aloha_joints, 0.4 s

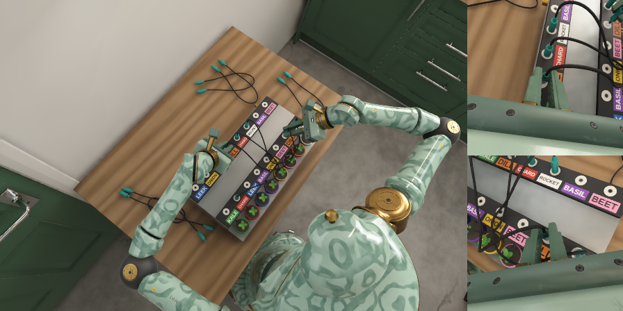R joints 73 86 -55 133 -99 60 -25, 459 -251 118, 42 55 -72, 80 -60 1, 12. L joints 94 25 -76 99 -111 65 -22, 542 -59 116, 17 -70 -70, -97 -25 1, 11. Torso joints 225. Base. Camera 291 176 1030, 22 -24 -95, -63 -77 5
[1.634, 0.435, -1.328, 1.730, -1.944, 1.132, -0.376, 0.10, 1.276, 1.497, -0.965, 2.314, -1.735, 1.050, -0.429, 0.11, 0.225, 0.000, 0.000, 0.000]

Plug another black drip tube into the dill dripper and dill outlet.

[1.612, 0.431, -1.344, 1.713, -1.949, 1.121, -0.391, 0.00, 1.241, 1.485, -0.990, 2.305, -1.767, 1.013, -0.423, 0.00, 0.225, 0.000, 0.000, 0.000]
